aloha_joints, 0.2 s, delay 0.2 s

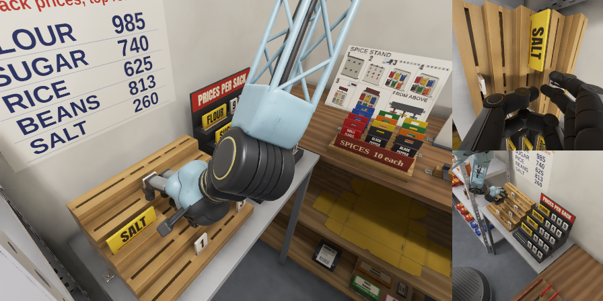R joints 43 57 42 132 34 -51 -46, 683 -85 949, 62 -18 -77, 73 -22 64, 4, tips 0 9 163, 30 51 178, 0 36 178, -30 -25 119. Torso joints 658. Camera 456 196 1364, 29 -74 -61, -93 -37 1
[0.742, 0.998, 0.737, 2.298, 0.591, -0.896, -0.808, 0.02, 0.000, 0.009, 0.163, 0.030, 0.051, 0.178, 0.000, 0.036, 0.178, -0.030, -0.025, 0.119, 0.658]

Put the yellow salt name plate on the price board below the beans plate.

[0.601, 1.009, 0.763, 2.212, 0.721, -0.910, -0.827, 0.02, 0.000, 0.009, 0.163, 0.030, 0.051, 0.178, 0.000, 0.036, 0.178, -0.030, -0.025, 0.119, 0.657]
